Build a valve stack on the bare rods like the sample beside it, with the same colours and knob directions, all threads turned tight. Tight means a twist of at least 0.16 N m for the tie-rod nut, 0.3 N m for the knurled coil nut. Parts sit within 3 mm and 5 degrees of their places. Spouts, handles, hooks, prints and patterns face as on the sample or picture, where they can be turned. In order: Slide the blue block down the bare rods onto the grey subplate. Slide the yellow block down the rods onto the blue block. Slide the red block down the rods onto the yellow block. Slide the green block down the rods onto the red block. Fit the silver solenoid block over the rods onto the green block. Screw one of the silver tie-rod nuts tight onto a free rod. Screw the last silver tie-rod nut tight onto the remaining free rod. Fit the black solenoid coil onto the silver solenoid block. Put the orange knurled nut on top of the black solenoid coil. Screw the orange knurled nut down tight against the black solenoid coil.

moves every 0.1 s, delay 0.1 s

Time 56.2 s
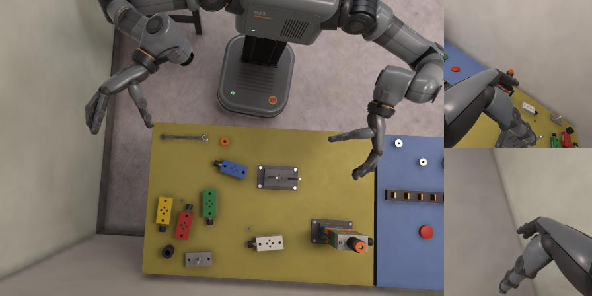C585 R445660275497540408410459485096t517487622i529606624m506607625r482607621e421710375 L585699259425546452443492582096t517513622i529394624m506393625r482393621e667730340

hold
L503498499500500499500
L507494499501500498500
L516493497503500496500
L526495494504500494500
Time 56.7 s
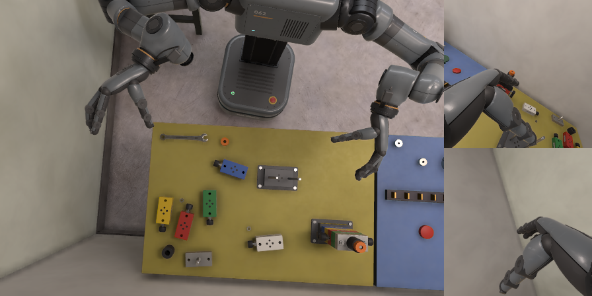C585 R445660275497540408410459485096t517487622i529606624m506607625r482607621e421710375 L587697259426548453443492582096t517513622i529394624m506393625r482393621e667729340

L535498492505500493500
L542501491505500491500
L545505490506500490500
L544508490506500490500
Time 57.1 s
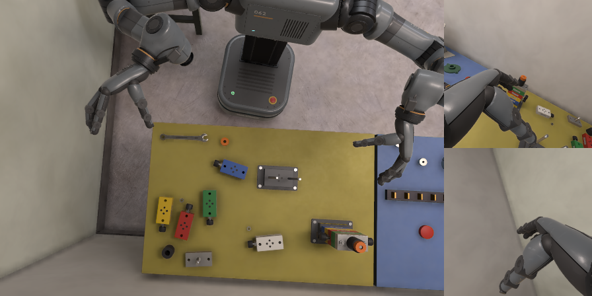C585 R445661275497540408410459485096t517487622i529606624m506607625r482607621e421710375 L604697256432560457442493581096t517513622i529394623m506393625r482393621e669727343

L542512490506500490500e503501508
L541516490506500490500e501501505
L535520491506499491500
L527522494505499492500
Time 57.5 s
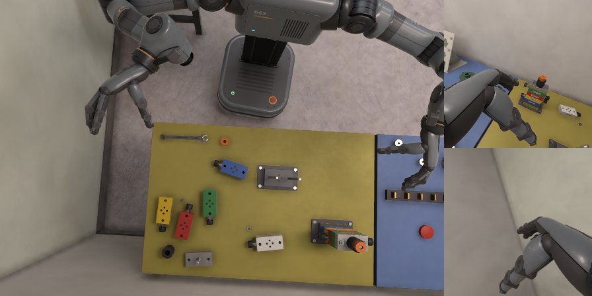C585 R445661275497540408410459485096t517487622i529606624m506607625r482607621e421710375 L622704251442573464442494581096t517513622i529394623m506393625r482393621e670726347

L516520497503500494500
L507515499502500496500
L502509499
hold
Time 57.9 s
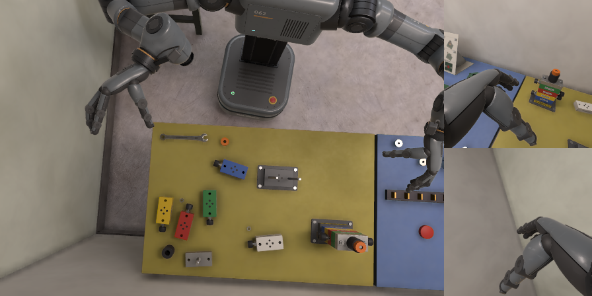C585 R445660275497540408410459485096t517487622i529606624m506607625r482607621e421710375 L629712250448579467441494580096t517513622i529394623m506393625r482393621e671727350

hold
hold
B496500506
B487500520
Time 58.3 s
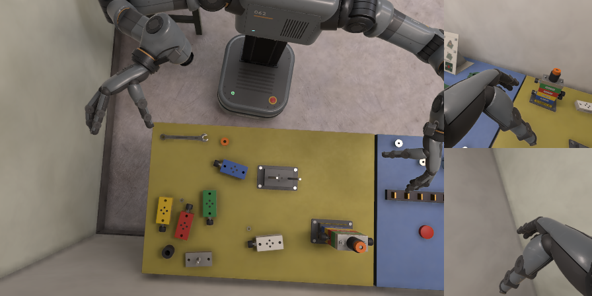C585 R445661275497540408410459485096t517487622i529606624m506607625r482607621e421710375 L629712250448579467441494580096t517513622i529394623m506393625r482393621e671727350

R501499502 L501499502 B479499535
R503497504 L503498505 B477499539
B484499527
hold
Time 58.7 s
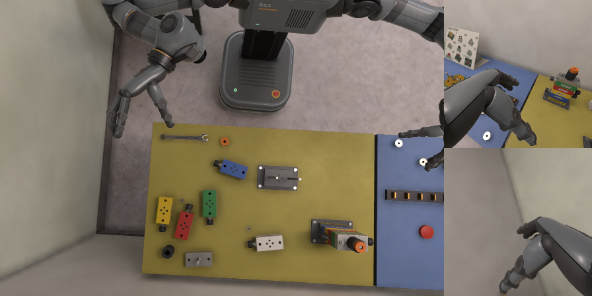C585 R459660274506539408412459476096t517487622i529606623m506607625r482607621e425710371 L645712268451579462433495574096t517513622i529394623m506393625r482393621e676727368

R495504495 L495502494
L495501494501500499500
L499499500
hold
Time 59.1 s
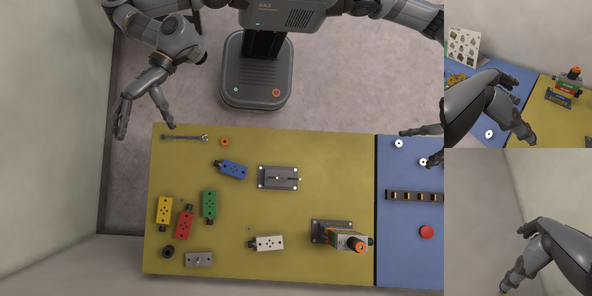C585 R458661273506540409412459476096t517487622i529606623m506607625r482607621e425710371 L643712266452579463433495574096t517513622i529394623m506393625r482393621e676727371

hold
hold
hold
hold
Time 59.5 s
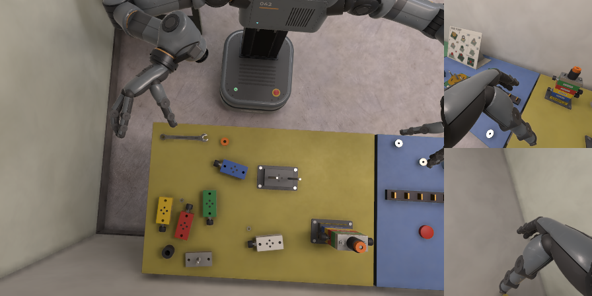C585 R459661274506540408412459476096t517487622i529606623m506607625r482607621e425710371 L644712267452579462433495574096t517513622i529394623m506393625r482393621e676727371

hold
L496497501501500498500
L490496500503500496500
L481495500505500493500
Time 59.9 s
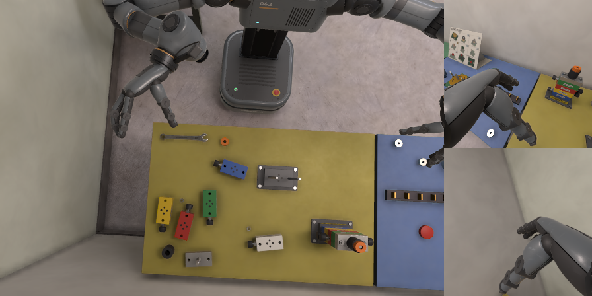C585 R459660274506540408412459476096t517487622i529606623m506607625r482607621e425710371 L643711268454581463433495574096t517513622i529394623m506393625r482393621e676726370

L474496501507500491500
L472498501508501491500
L475500501507500491500
L483502501505500493500
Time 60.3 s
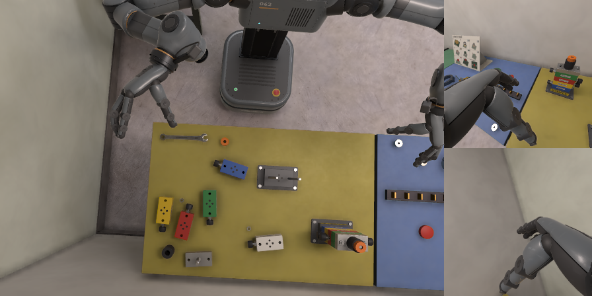C585 R459661274506540408412459476096t517487622i529606623m506607625r482607621e425710371 L632711268464589472433496574096t517513622i529394623m506393625r482393621e677712366

L490503501504500496500
L496503501
hold
hold
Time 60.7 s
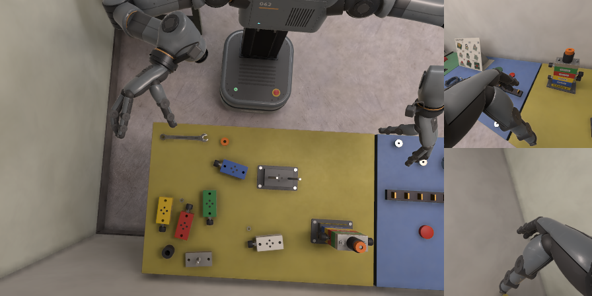C585 R459661274506540408412459476096t517487622i529606623m506607625r482607621e425710371 L629712269470592477432496573096t517513622i529394623m506393625r482393621e677703363

hold
hold
Re497487512
Re495474524
Re497469527
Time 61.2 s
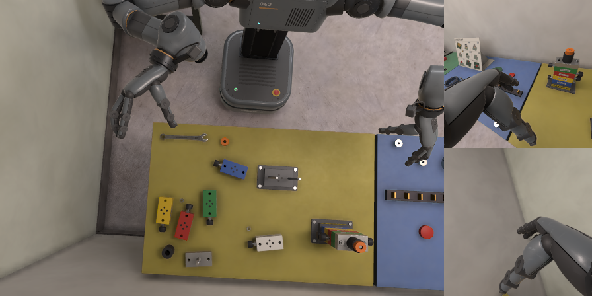C585 R459661274506540408412459476096t517487622i529606623m506607625r482607621e425708373 L629712268469592476432496573096t517513622i529394623m506393625r482393621e677703363

R500500501e500469526
Re502471524
Re503477519
Re504481515
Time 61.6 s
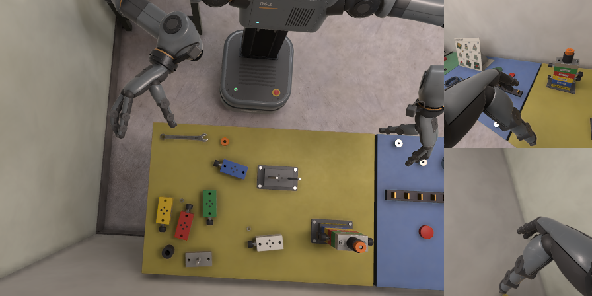C585 R459661274506540408412459476096t517487622i529606623m506607625r482607621e425695384 L629712269469592476432496573096t517513622i529394623m506393625r482393621e677703363

Re504484512
hold
hold
hold
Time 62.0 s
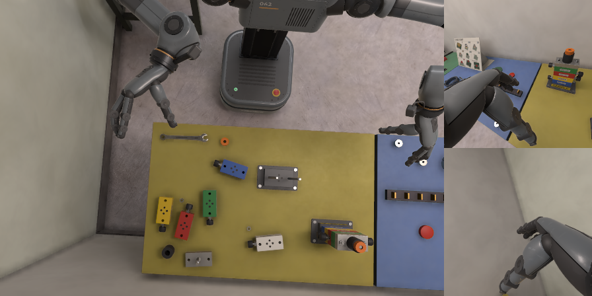C585 R459661274506540408412459476096t517487622i529606623m506607625r482607621e426689389 L629712269469592476432496573096t517513622i529394623m506393625r482393621e677703363

hold
hold
R501501500501498500500t500501500i500499500m500499500r500499500
R503503499502495501500t500506502i499494501m500493500r501493500
R505507497504492501500t500511502i499489501m500488500r501488500
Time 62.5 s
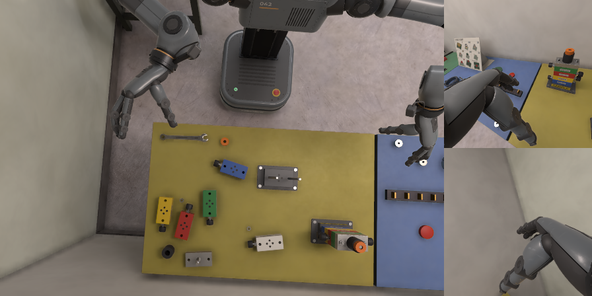C585 R459661274508541409413459474096t517488622i529605624m506606625r482606621e426689389 L629712269469592476432496573096t517513622i529394623m506393625r482393621e677703363

R506510496506489502500t500514501i499486501m500488500r501489500e497515499
R507511496507486503500t500512500i499488500m500488500r501489500e496518501
R509512496507484503500t500509499i500496500m500495500r500495500e497518499
R509512495507484503500t500504500i500496500m500495500r500495500e498515498
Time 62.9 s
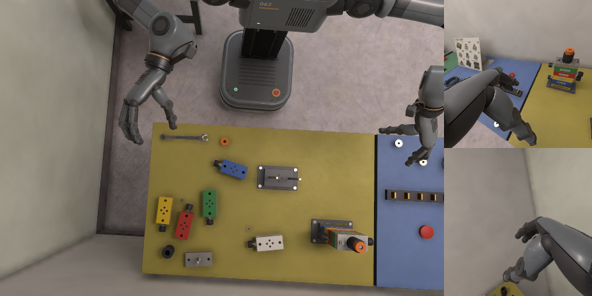C585 R463666272523549416421459455070t517504624i527589625m506591625r483591621e424696389 L629712269469592476432496573096t517513622i529394623m506393625r482393621e677703363

R509513495508484504500t500504500m500498500r500496500
R510513495507483505500t500510500i499493500m500496500
R510513495506483506500t500502500i500499500m500499500
R509514494506484506500t500497500i500501500m500499500
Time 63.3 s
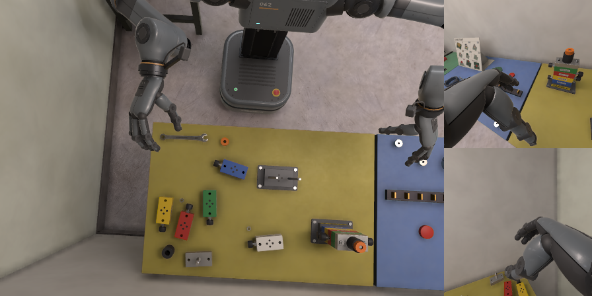C585 R468672270539560430438461432058t517512624i527584625m506587625r484587621e424701388 L629712269469592476432496573096t517513622i529394623m506393625r482393621e677704363

R509514494506484506500
R509513495506484506500t500497500
R510514495505483507500
R510514495505483508500
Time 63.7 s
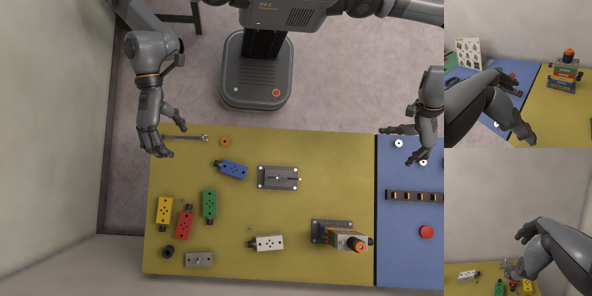C585 R472678269548570446460463416063t517507624i527586625m506587625r484587621e424699388 L629712269469592476432496573096t517513622i529394623m506393625r482393621e677704363

R510514494504484508500
R510514495503484508500
R509514495503484508500
R509513495502484508500
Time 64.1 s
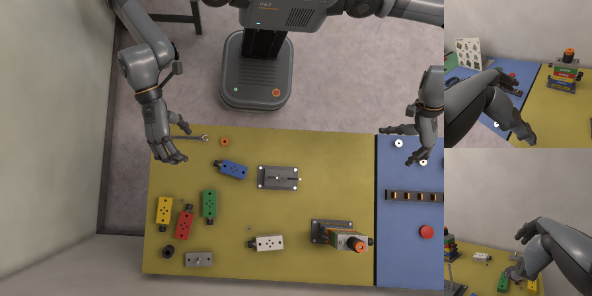C585 R477685267550578463487464407063t517507624i527586625m506587625r484587621e425692386 L629712269469592476432496573096t517513622i529394623m506393625r482393621e677704363

R510514494502483508500
R510516494502483508500
R511515495501484509500
R512514496500484509500
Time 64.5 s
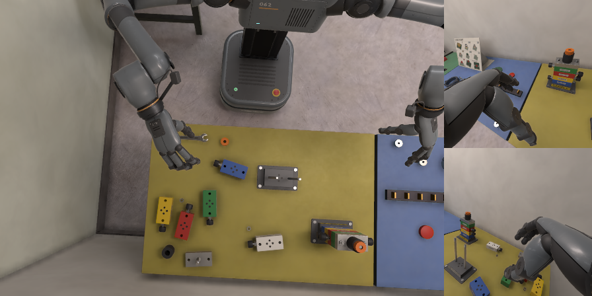C585 R481692265547585478516467407063t517507624i527586625m506587625r484587621e425699375 L629712268469592476432496573096t517513622i529394623m506393625r482393621e677704363

R511514496499484509500
R510515496499484508500
R510515496498484508500
R510515496498483508500
